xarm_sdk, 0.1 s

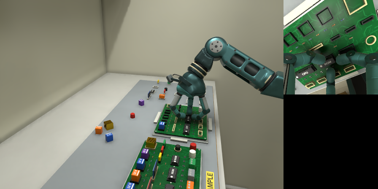R 406 -129 32, 0 0 -100, -97 -26 0, 25, tips 0 -21 137, 18 10 136, -18 10 136. Base. Camera 560 524 388, 1 -92 -38, -100 -1 0
arm.set_servo_cartesian([406.0, -129.3, 32.1, -179.9, 0.0, -75.1])
arm.set_gripper_position(142)
arm.move_thumb(0.0, -21.0, 136.9)
arm.move_index(17.9, 10.4, 136.0)
arm.move_middle(-17.6, 10.2, 136.3)
base.move(0.0, 0.0, 0.0)

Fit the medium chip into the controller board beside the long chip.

arm.set_servo_cartesian([407.0, -125.7, 36.9, -179.9, 0.0, -75.1])
arm.set_gripper_position(140)
arm.move_thumb(0.0, -21.1, 137.0)
arm.move_index(18.0, 10.6, 135.9)
arm.move_middle(-17.7, 10.2, 136.3)
